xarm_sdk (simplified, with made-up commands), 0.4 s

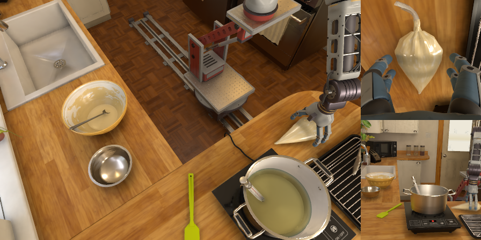R 777 -278 44, 0 0 -100, 98 -18 0, 120, tips 18 -68 147, 18 68 147, -18 68 147, -18 -68 147. Base. Camera 875 -919 875, -45 25 -86, 56 83 -5
arm.set_servo_cartesian([776.7, -278.4, 44.4, 179.8, -0.3, 79.6])
arm.set_gripper_position(807)
arm.move_thumb(18.4, -67.7, 147.0)
arm.move_index(18.4, 68.0, 147.2)
arm.move_middle(-18.4, 68.0, 147.2)
arm.move_ring(-18.4, -68.0, 147.2)
base.move(0.0, 0.0, 0.0)

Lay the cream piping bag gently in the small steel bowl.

arm.set_servo_cartesian([777.1, -278.5, 22.0, 179.6, -0.2, 79.6])
arm.set_gripper_position(724)
arm.move_thumb(18.4, -62.4, 146.9)
arm.move_index(18.4, 59.8, 147.1)
arm.move_middle(-18.4, 60.3, 147.0)
arm.move_ring(-18.4, -59.8, 147.1)
